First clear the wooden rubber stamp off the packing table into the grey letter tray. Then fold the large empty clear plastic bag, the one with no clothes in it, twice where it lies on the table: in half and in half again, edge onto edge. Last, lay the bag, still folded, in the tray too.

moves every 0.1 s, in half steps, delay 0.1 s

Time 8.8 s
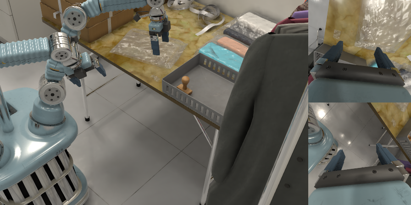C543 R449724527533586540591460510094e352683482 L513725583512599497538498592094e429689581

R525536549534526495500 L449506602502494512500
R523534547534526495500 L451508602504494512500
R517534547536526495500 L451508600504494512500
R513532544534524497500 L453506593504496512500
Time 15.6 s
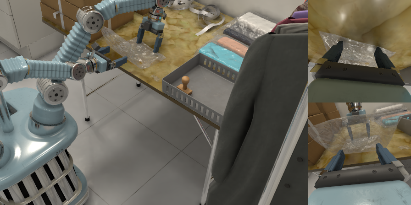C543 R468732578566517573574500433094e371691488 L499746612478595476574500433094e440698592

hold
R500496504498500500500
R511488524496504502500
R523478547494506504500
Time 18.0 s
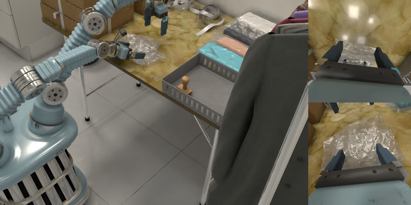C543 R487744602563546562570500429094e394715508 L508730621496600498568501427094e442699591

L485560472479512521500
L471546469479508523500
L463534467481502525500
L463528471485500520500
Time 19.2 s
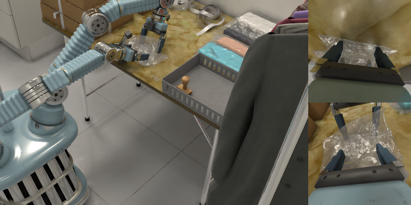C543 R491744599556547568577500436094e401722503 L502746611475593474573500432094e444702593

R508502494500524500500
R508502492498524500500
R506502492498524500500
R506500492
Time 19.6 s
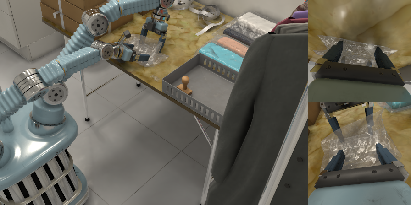C543 R492744598566547559567500426094e396717507 L502746611475593473573500432094e444702593

hold
R502500496498504500500
hold
hold
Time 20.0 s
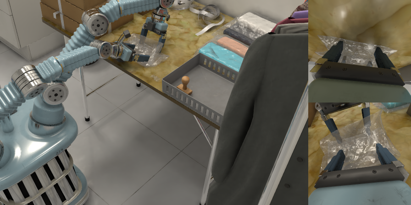C543 R493744598568547556563500423094e394715509 L502746611475593473573500432094e444702593

hold
hold
R500502496500508500500
R502502494500512500500 L500496502502500498500
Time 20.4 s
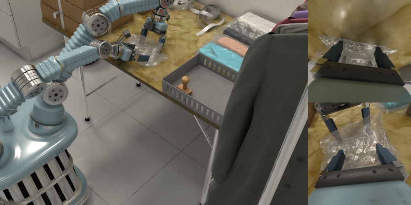C543 R493744598569547556563500422094e394715510 L502746611475593473573500432094e444702593

L510478514512500490500
L523454525523502479500
L531428533529502471500
L529416531529502471500
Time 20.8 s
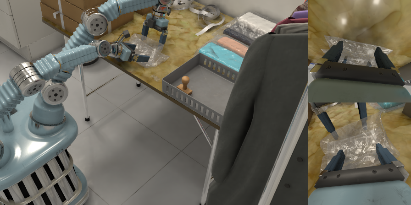C543 R493744597571546553559500420094e392714512 L505741614484597483573500431094e444701592

R498500498498502502500 L510412508525502477500
L485422480520502483500
L463466457508502492500
L455520453500502498500
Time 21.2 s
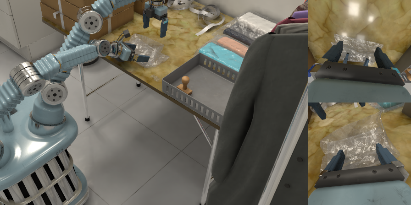C543 R493744597571547552559500419094e392714512 L506726614498600498572500431094e439697588

L469568471496500502500
R496498498500498500500 L490590494496500502500
R486478494500488500500 L504588508
R472458487500478500500 L504570508
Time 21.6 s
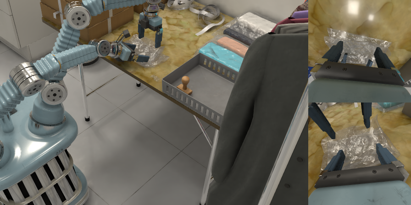C543 R493744597571547553560500420094e392714512 L502739610497600496572500430094e428690585

R463456481500474500500 L502540502500500500500
R465480481500478500500
R474518485
R478534487502494498500 L498494500
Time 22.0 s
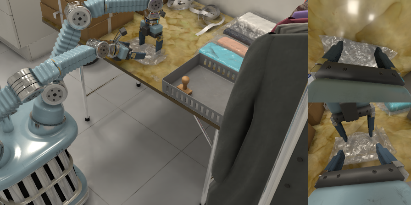C543 R486740593562547563571500430094e394711499 L503747610497600496572500430094e429690586

R475498481508494492500 L498466500502500498500
R467456469514492486490 L496434496506500496490
R451444455518494483490 L488416488506500494490
R436470446518496483486 L475420479506500496493
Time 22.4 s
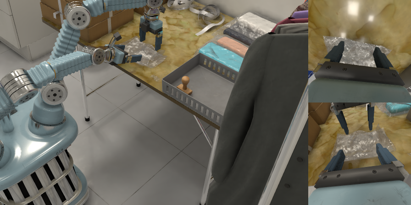C543 R480736588563537568574500432094e388704490 L502737609499600499572500430084e427689585

R428498440518498485500 L461438467
R430516440518500485500e420442490 L453458455502492498500
R443538452518500485500e448466506 L463478465500456500500
R463562465518500485500e486492516 L482490485500414500500
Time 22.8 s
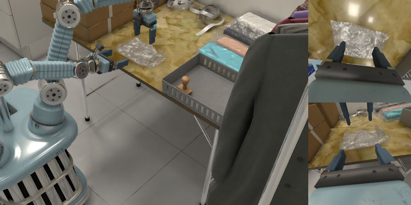C543 R468737578565524572574500433082e375694487 L495729603500600500575500433080e421686582

R482580485516500486500e523514529 L498498498498386500500
R494582496514500486500 L498498502500380500500
R500556500 L498496500500380500500
R500524500504500496500 L498496498500380500500
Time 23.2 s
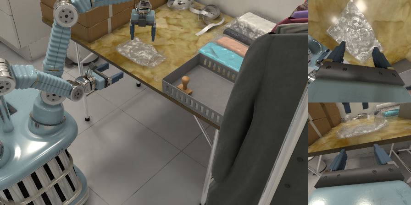C543 R465753575566510574574500433080e379696492 L494729602500600500599500511080e419685581

L496496498500378500500
L496496500500386500500
L498498502500426500500
L498496500500468500500
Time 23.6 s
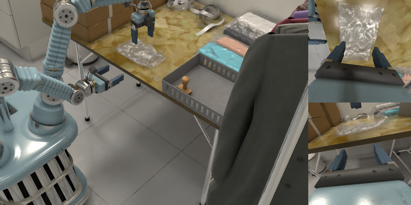C543 R466754574567509574574500433080e379696492 L494728602500600500570500571080e418685581

hold
L498496500
hold
hold
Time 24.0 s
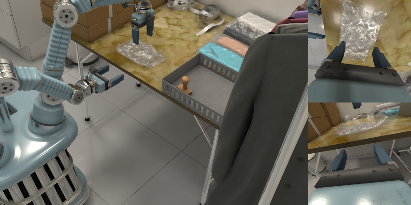C543 R466754575567509574574500433080e379696492 L494728602500600500565500576080e419685581

hold
L490530492500504498500
L484560486500508498500e478492485
L484570486e480492485
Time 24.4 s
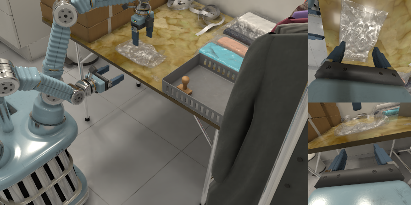C543 R466754575567509574574500433080e379696492 L493734601500600500567500574080e416684580

R498496500 L490560492500504500500e492496490
L496550496
L498544498500508500500
L498526500500544500500
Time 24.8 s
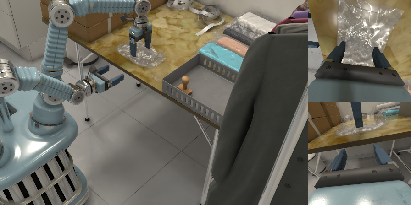C543 R466754575567509574574500433080e379696492 L492744600500600500569500573080e415684579

L498510500500584500500
L498504502500608500500
L498504502500614498500
L498504502502616498500
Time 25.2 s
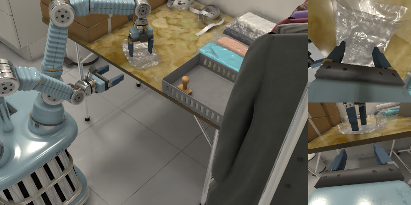C543 R466754575567509574574500433080e379696492 L492746600499600499596501526080e415684580

L500502502502616498500
L500502502502616498500
L496502500498610498500
L477502483490574504500
